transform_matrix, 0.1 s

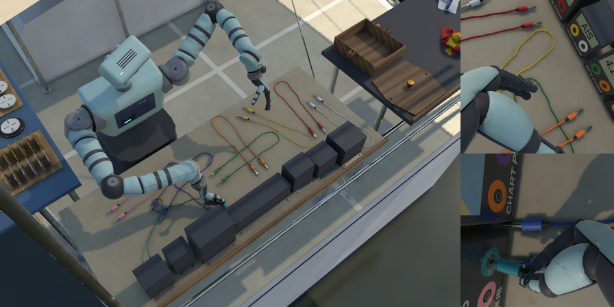R 620 72 42, 71 62 -34, -1 -47 -88, 0, tips 13 32 104, 14 45 106, 5 36 56. L 438 422 218, 56 -66 -50, -17 -68 71, 81, tips 13 10 103, 18 -89 104, 3 -90 105. Base. Camera 1291 -337 1628, -44 31 -84, 61 79 -3
right matrix: 0.702 -0.011 0.712 0.620 -0.632 -0.469 0.616 0.072 0.328 -0.883 -0.336 0.042; gripper: 0.000; thumb: 0.013 0.032 0.104; index: 0.014 0.045 0.106; middle: 0.005 0.036 0.056
left matrix: 0.810 -0.172 0.561 0.438 0.312 -0.684 -0.660 0.422 0.497 0.709 -0.500 0.218; gripper: 0.081; thumb: 0.013 0.010 0.103; index: 0.018 -0.089 0.104; middle: 0.003 -0.090 0.105
base: 0.000 0.000 0.000

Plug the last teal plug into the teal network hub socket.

right matrix: 0.701 -0.010 0.713 0.628 -0.633 -0.469 0.616 0.072 0.329 -0.883 -0.335 0.042; thumb: 0.014 0.044 0.100; index: 0.016 0.030 0.100; middle: 0.005 0.036 0.054
left matrix: 0.809 -0.172 0.561 0.438 0.311 -0.684 -0.659 0.422 0.498 0.708 -0.500 0.218
